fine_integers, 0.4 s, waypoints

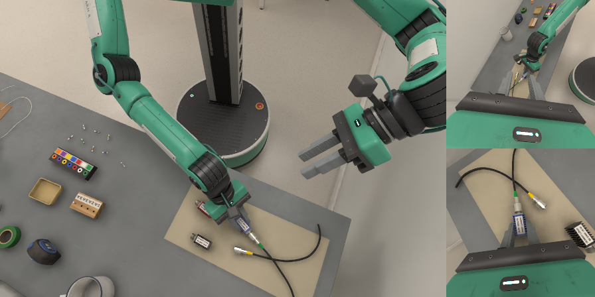R 670 252 20, 36 45 -82, 80 -61 1, 24. L 579 357 313, 40 -67 -63, -89 -11 -44, 36. Base. Camera 769 273 766, -38 -15 -91, -22 97 -7
66956,25162,2013,-24786,-12329,-7963,2427,57946,35719,31298,18281,-19667,12479,3562,0,0,0

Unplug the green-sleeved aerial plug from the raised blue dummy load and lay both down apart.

66836,24782,5668,-24689,-12476,-7880,0,57872,36030,31340,18283,-19667,12477,3562,4,-2,-2
